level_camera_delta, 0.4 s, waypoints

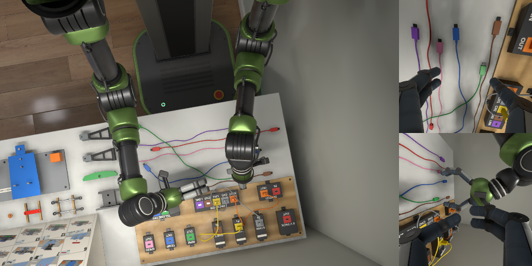R 26 1247 -60, 91 25 31, 22 -97 13, 14, tips 0 -16 129, 12 15 131, -12 15 130. L 125 1342 -3, -2 100 7, 22 8 -97, 90, tips 0 54 145, 12 -53 147, -12 -53 146. Base. Camera 1401, 0 100 8, 100 0 0

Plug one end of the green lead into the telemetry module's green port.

R500500500500500500501t500500500i500500500m500500500 L502527500500497500501t500500500i500500500m500500500 B500500500
